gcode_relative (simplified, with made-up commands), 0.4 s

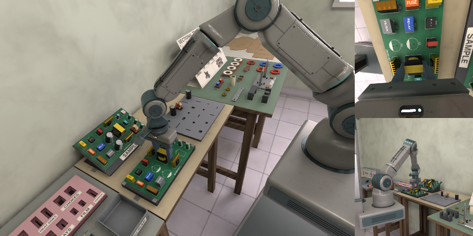R 500 326 848, 0 0 -100, 98 21 0, 43. Base. Camera 99 608 1398, 57 -53 -63, -73 -68 -9

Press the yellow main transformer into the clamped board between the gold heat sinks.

G91 G1 X-0.1 Y0.4 Z-14.6 A0.0 B0.0 C0.0 S33.1
